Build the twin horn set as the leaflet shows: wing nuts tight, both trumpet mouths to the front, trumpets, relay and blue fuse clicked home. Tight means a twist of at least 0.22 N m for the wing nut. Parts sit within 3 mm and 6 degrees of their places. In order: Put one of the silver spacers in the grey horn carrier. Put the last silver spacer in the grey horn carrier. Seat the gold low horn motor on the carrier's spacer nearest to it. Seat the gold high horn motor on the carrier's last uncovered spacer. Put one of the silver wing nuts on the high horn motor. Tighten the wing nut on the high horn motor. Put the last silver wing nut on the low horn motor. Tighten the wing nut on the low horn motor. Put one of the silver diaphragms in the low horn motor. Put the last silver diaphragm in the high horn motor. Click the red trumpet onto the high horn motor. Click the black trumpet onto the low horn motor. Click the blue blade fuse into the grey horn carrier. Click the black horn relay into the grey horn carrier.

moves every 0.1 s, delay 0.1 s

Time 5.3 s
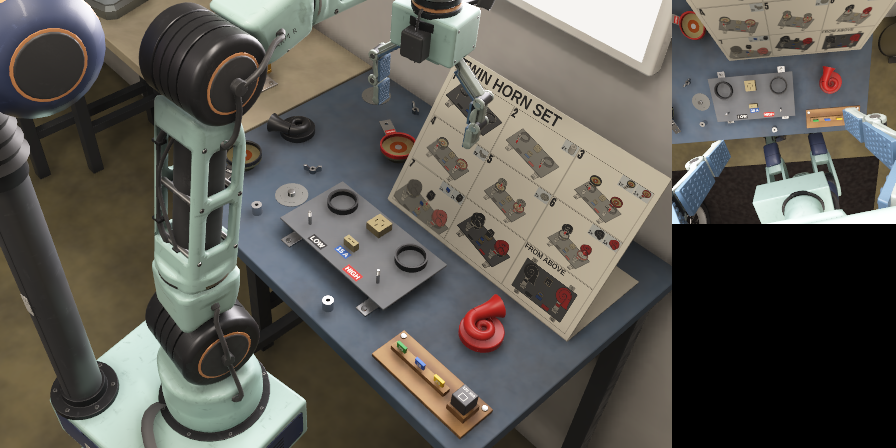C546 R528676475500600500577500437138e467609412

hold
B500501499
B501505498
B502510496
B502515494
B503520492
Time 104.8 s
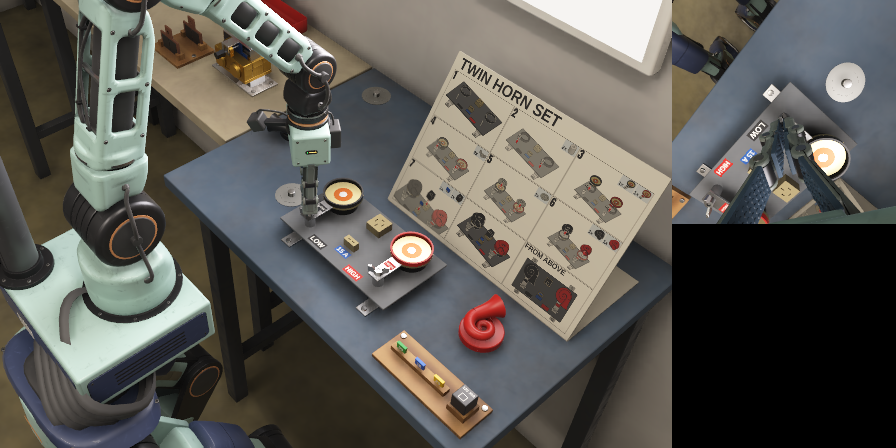C546 R487742502499600499490501600003e438610464

R500500501500560500500e496500506
R500500501499560500500
R500500501499561500500
R500500501500560500500
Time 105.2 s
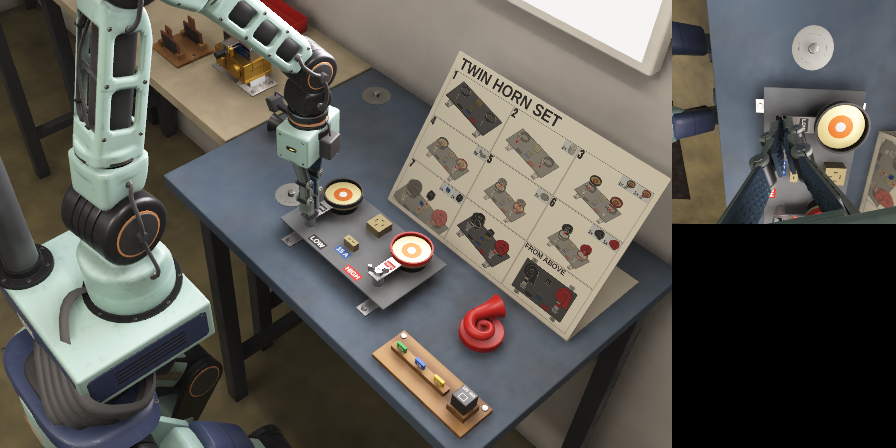C546 R487742502498600499571502571003e437610466

R500500501500560499500
R500500501499561500500
R499500501499560500500
R499500501499560500500
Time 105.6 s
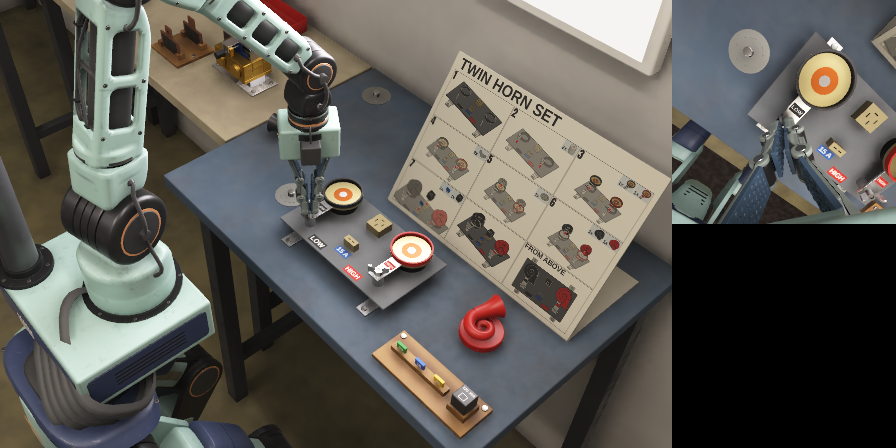C546 R487742502498600500599501489003e436610467

R499500501499560500500
R499500501499559500500
R499500501500561501500
R499500501500552501539
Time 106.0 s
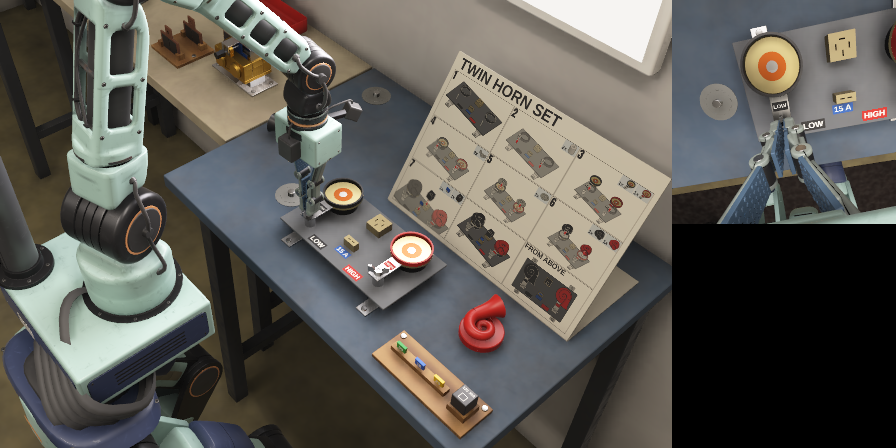C546 R487742502500600499553500415003e435610467

R499500501500510501500
R500500501500465500500
R501501499500444500500
R500501499500440501500
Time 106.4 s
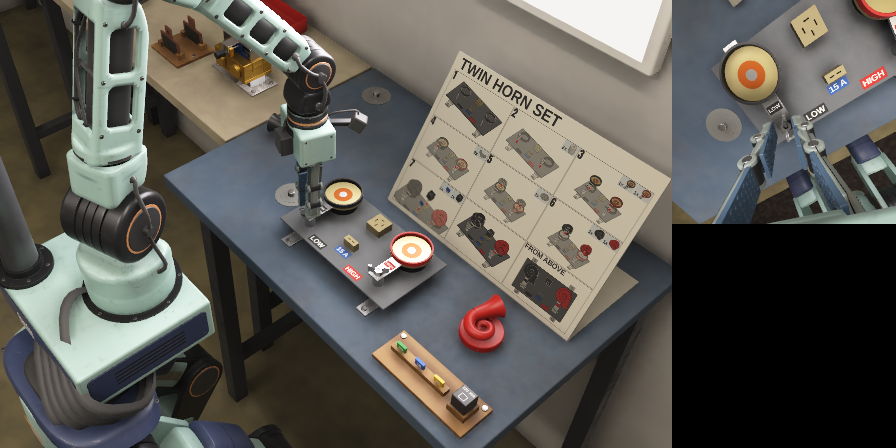C546 R487742503499600499557500418037e436610467

R500500500500441501500
R500500500500439500500
R500500500501440500500
R499500500501441500500
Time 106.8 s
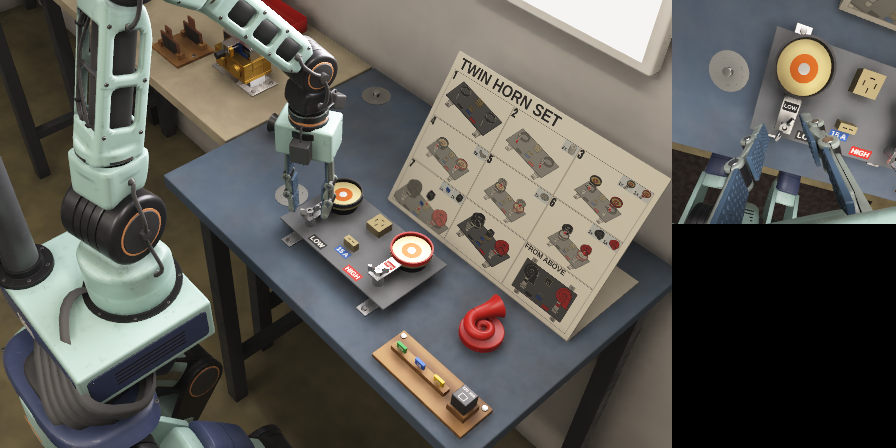C546 R487742503499600499600501493045e437610466

R500500500500440500500
R500500500500440500500
R500500500500440500500
R500500500500439500460
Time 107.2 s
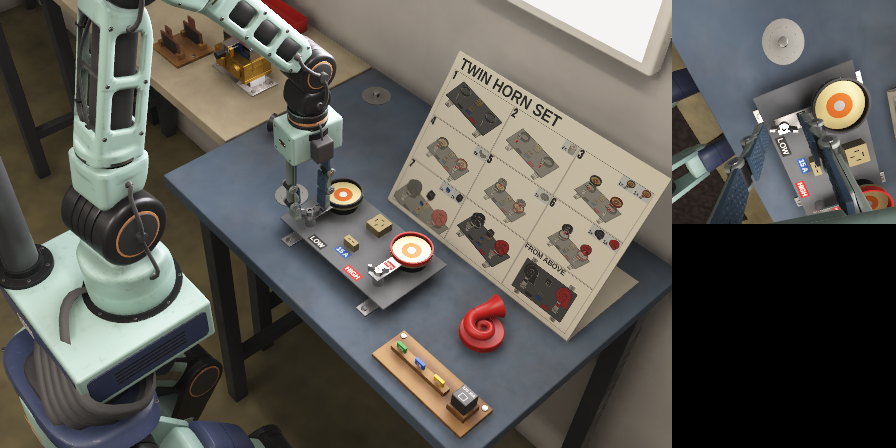C546 R487742503499600499568502574045e438610465

R500500500500440500460
R501500500500443501460
R500500499500464501464
R500500500500492500500
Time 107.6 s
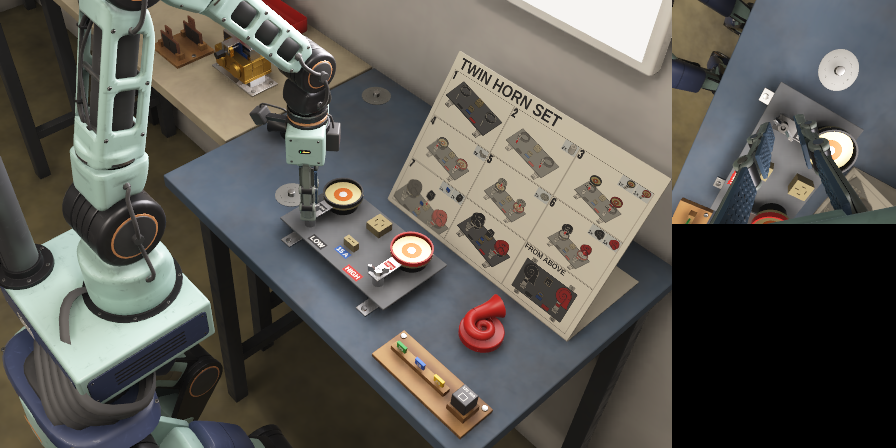C546 R487742503499600499491501600017e439610465

R499500500500523500500
R499500501500547500500
R499500501500558499500
R499500501500561499500
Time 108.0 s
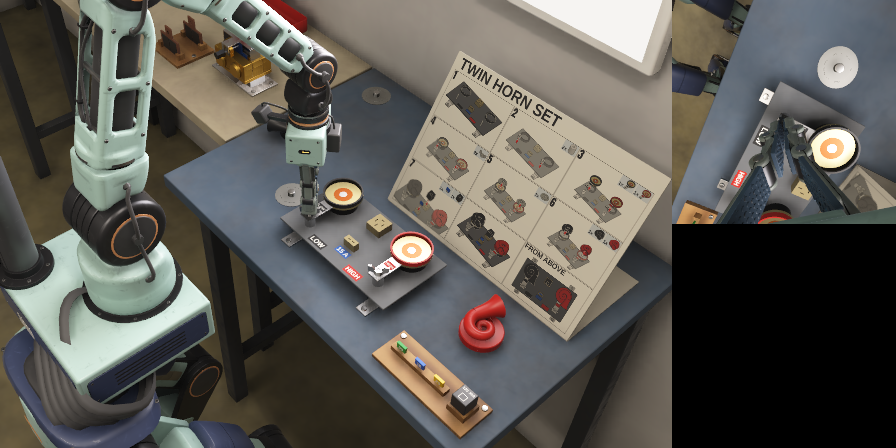C546 R487742502499600499532502595003e438610465

R499500501500561500500
R499500501500560500500e496500505
R499500501500561500500
R499500501499560500500
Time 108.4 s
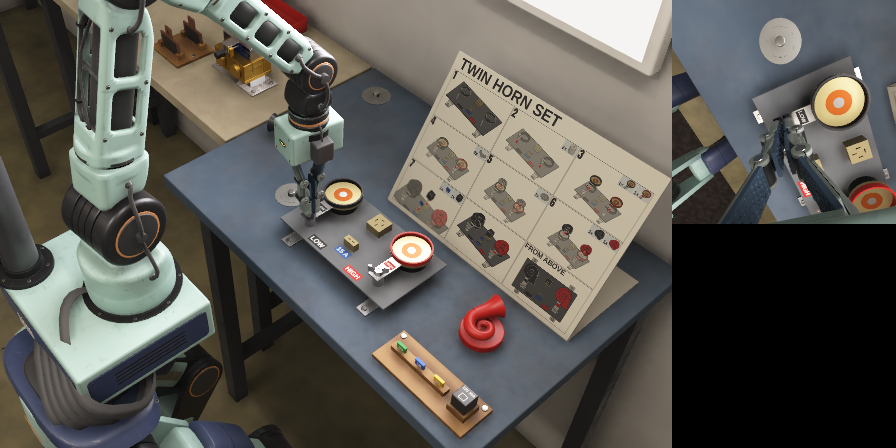C546 R487742502499600499594501533003e437610466

R499500501499560500500
R499500501499560500500
R499500501499560500500
R499500501499560500500
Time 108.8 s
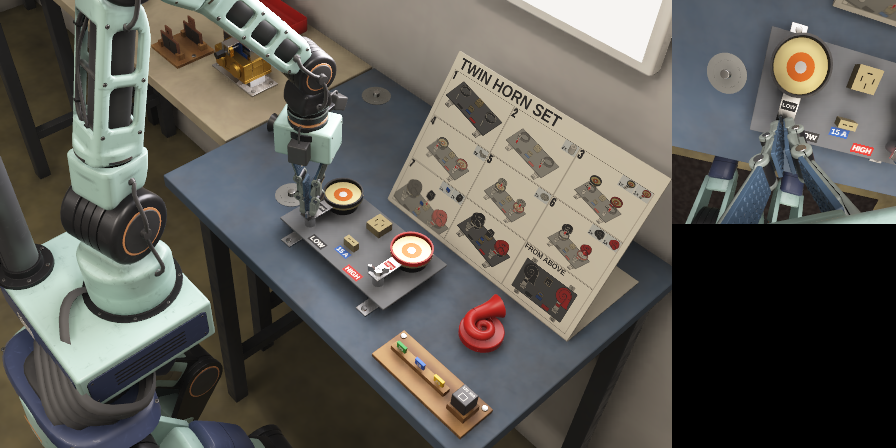C546 R487742502499600500585500447003e436610467

R499500501500561501500
R500500501500553501539
R499500501500511501500
R499500501500466500500
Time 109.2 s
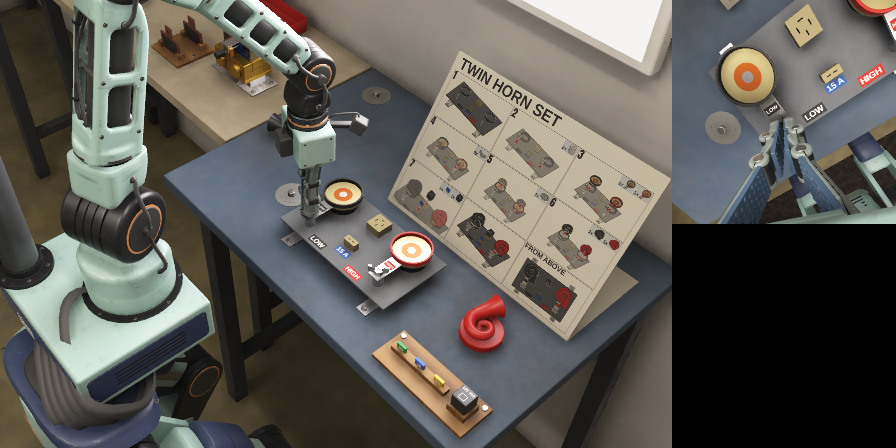C546 R487742502499600499525500403007e436610468

R501500500500444500500
R501501500500440501500
R500500500500440501500
R500500500500439500500
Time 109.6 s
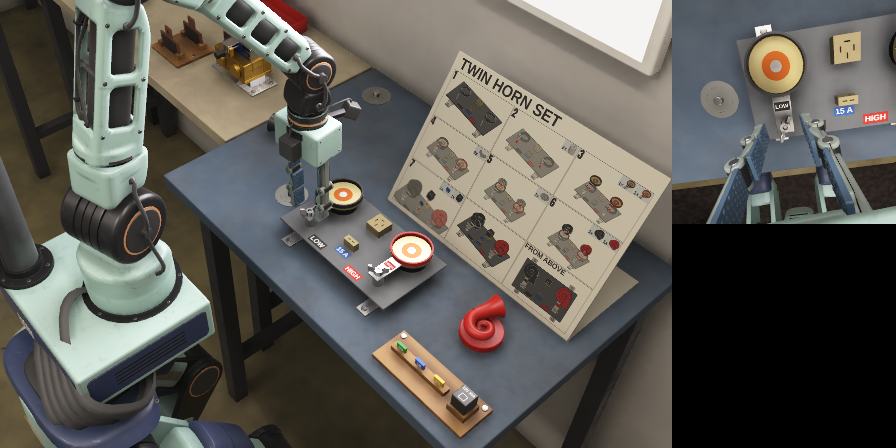C546 R486743503498600499587501451045e437610467

R500500500501440500500
R500500500501440500500
R500500500500440500500
R500500500500440500500
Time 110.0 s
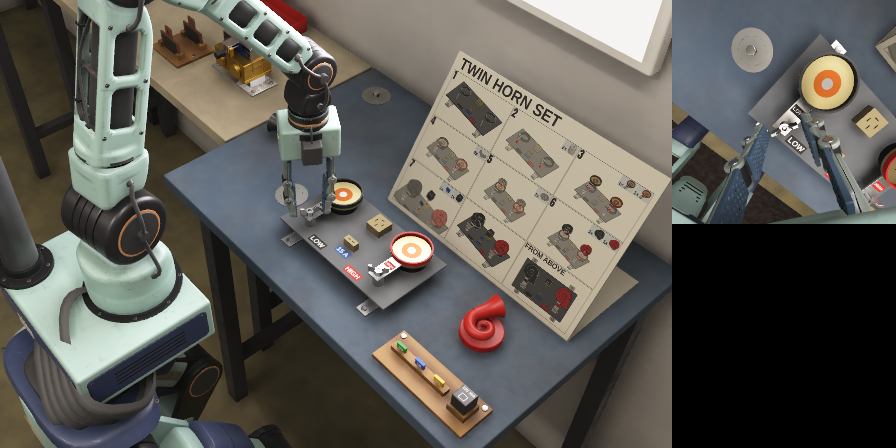C546 R487743503499600499593501537045e437610466

R500500500500439500500
R500500500500441500460
R500500500500441500460
R500500500500444501460
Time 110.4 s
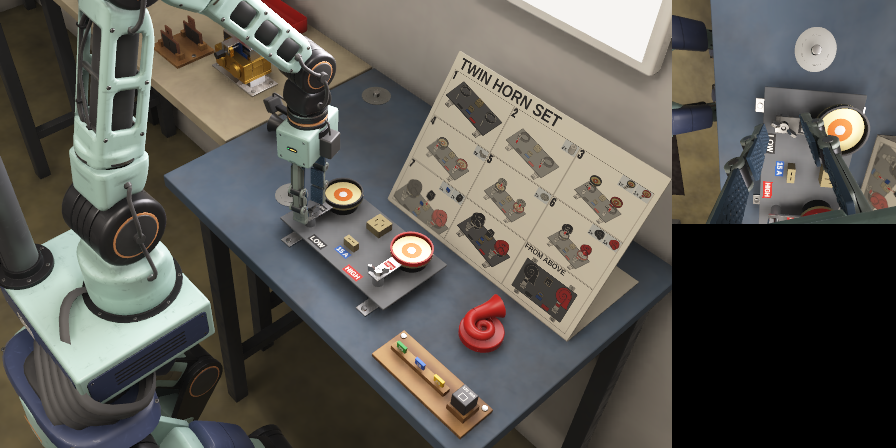C546 R486743503499600499529501596043e438610465

R500500499500465501462
R500500500500487500500
hold
hold
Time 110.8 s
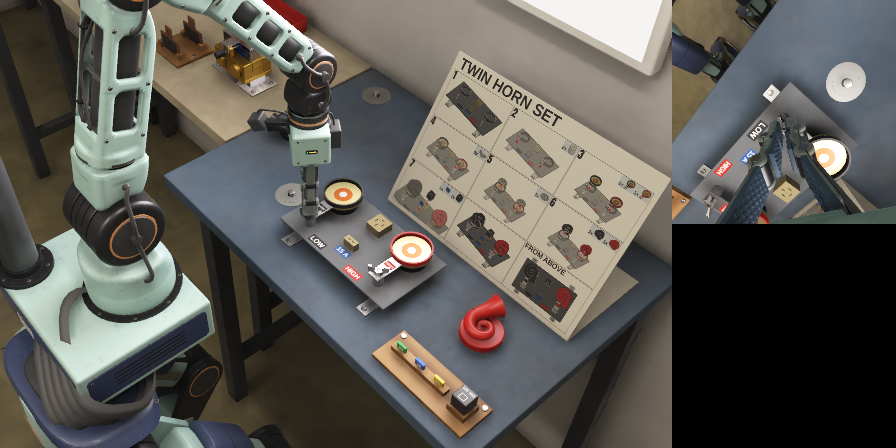C546 R487742502499600498486501599004e439610464

hold
hold
R500500501500525500500
R500500501500550500500
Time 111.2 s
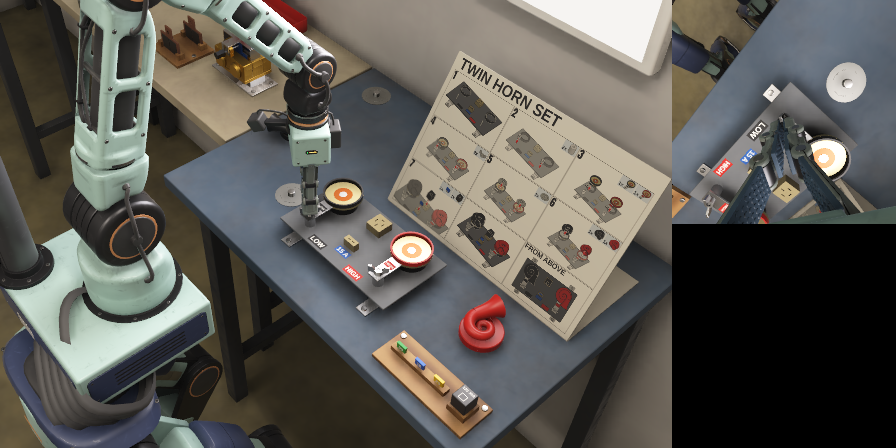C546 R487742502499600498490502599003e439610465

R500500501500560499500
R500500501500561499500
R500500501500561499500e495500505
R500500501500562499500
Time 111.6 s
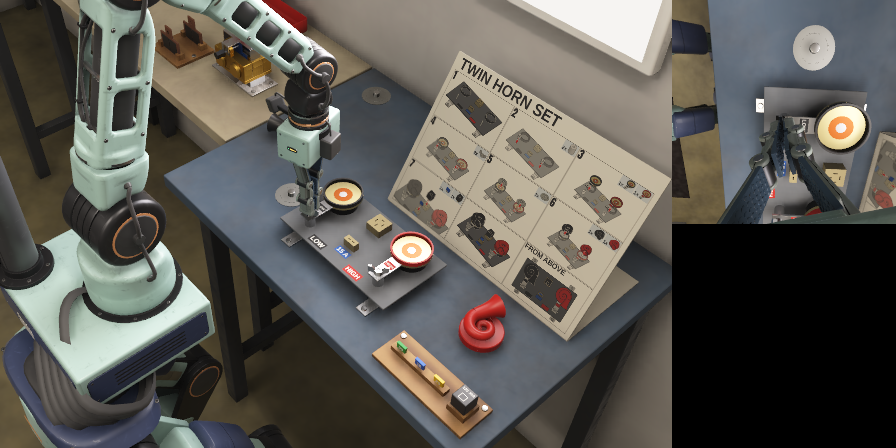C546 R487743502498600499570502571003e438610466

R499501501499561500500
R499501501499561500500
R499501501499560500500
R499501501499561500500
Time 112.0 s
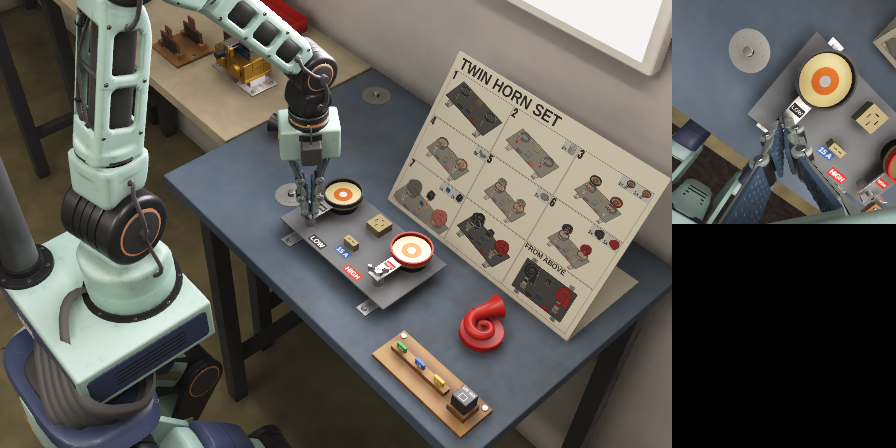C546 R487743502499600500599501489003e436610467

R499501501499561500500
R499501501499561500500
R499501501500560501500
R499501501500552501539
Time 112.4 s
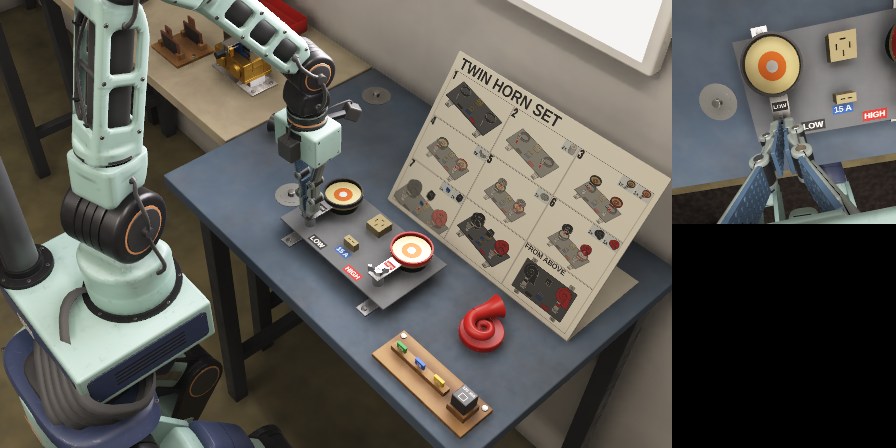C546 R487743502500600499554499416003e436610468

R499501501500512501500
R500500501500466501500
R501501499500444500500
R501501500500440500500
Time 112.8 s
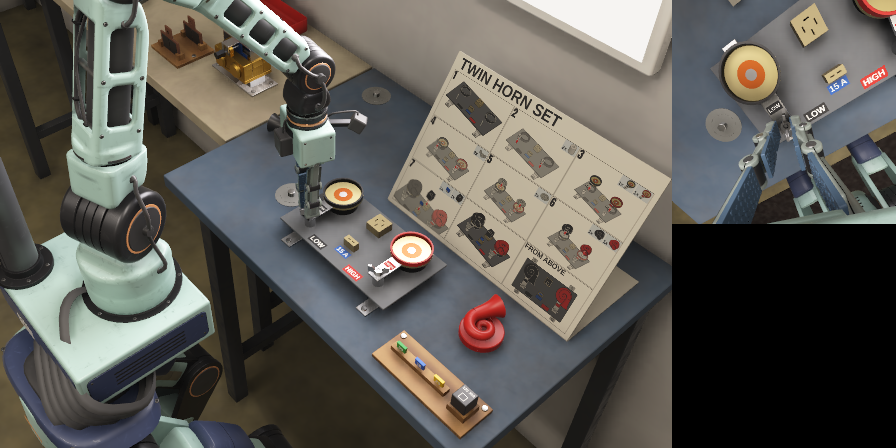C546 R487743503499600499557500418034e436610468

R499500500500440500500
R500500500500439501500
R500500500500440501500
R500500500501440500500
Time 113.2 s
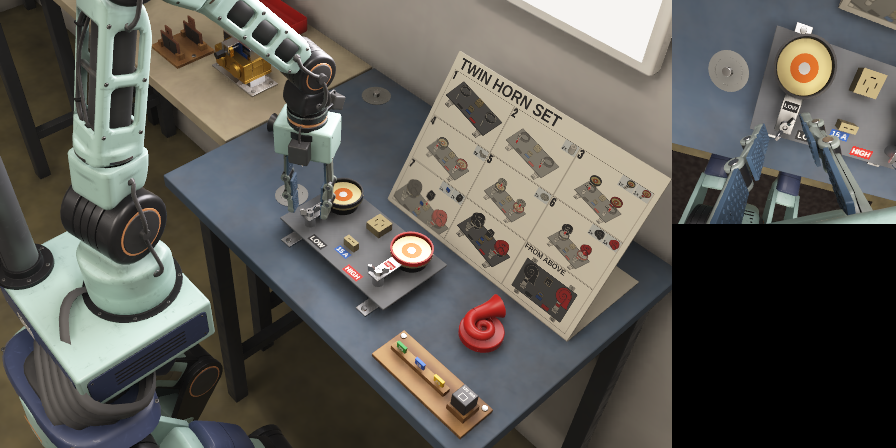C546 R487743503499600499600501493045e437610467

R500499500501440500500
R500500500500440500500
R500500500500440500500
R500500500500441500460
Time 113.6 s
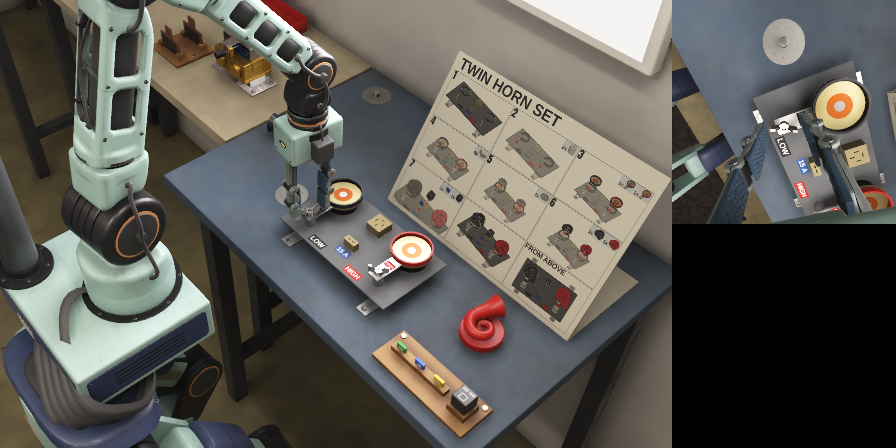C546 R486743503499600499567502574045e438610465

R500500500500441500460
R500500500500444500460
R500500499500465500465
R500500500500492500500
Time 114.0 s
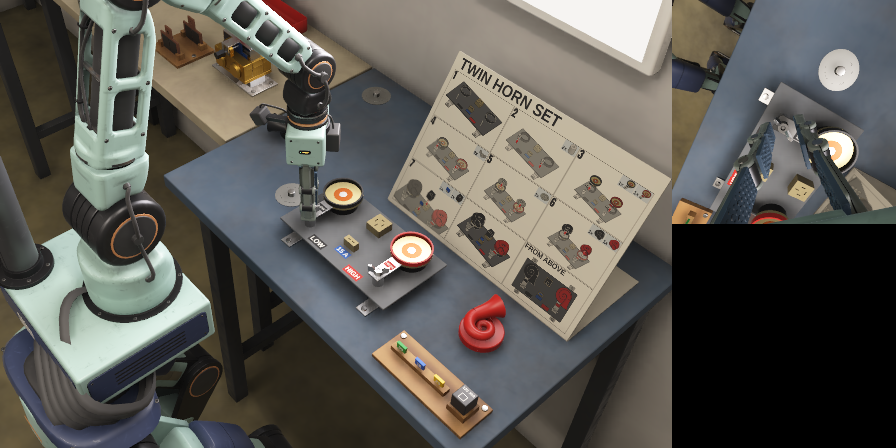C546 R486743503499600499491501600016e438610464

R500501501500523500500
R500501501500547500500
R500501501500558500500
R500501501500559500500
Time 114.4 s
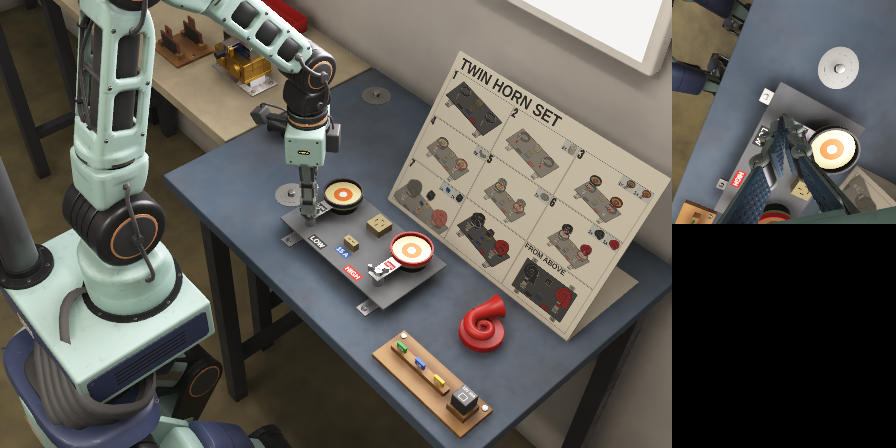C546 R487743502499600498531502595003e438610465

R500501501500560500500
R500501501500560499500e495501505
R500501501500560499500
R500501501499560500500
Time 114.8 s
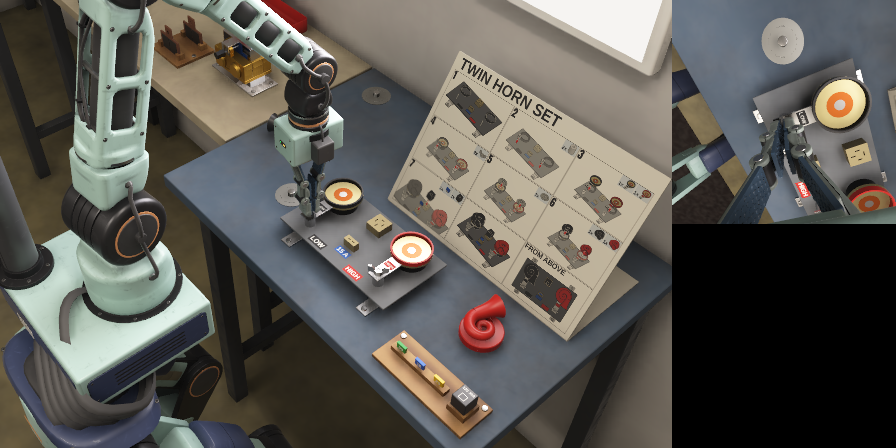C546 R487743502499600499593501536003e437610466

R500501501499560500500
R499501501499559500500
R499501501499555500500
R499501501500549500500
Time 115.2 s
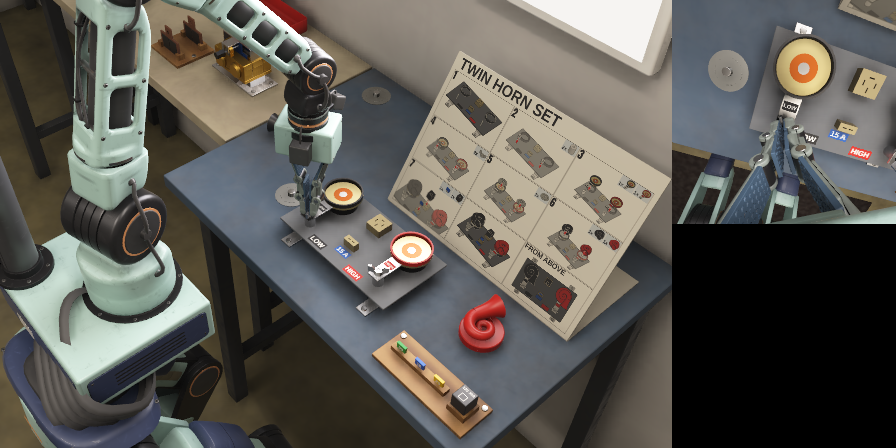C546 R487743502499600499588501452003e436610467

R499501501500541500500
R499501501500535500500
R499501501500530500500
R499501501500527500500
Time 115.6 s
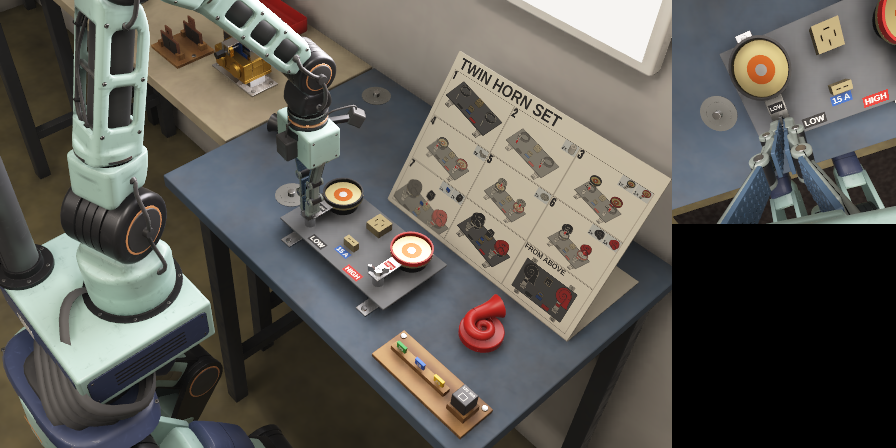C546 R487743502499600499547500412003e436610468

R499501501500522500500
R499501501500518501500
R499501501500511501500
hold
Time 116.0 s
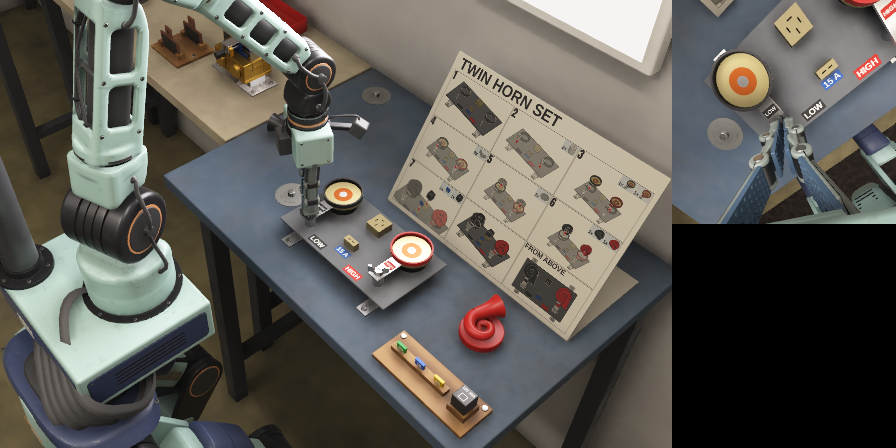C546 R487743502499600499521499402003e435610468

hold
R500500500500500500500
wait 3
R500500500500500500522
hold
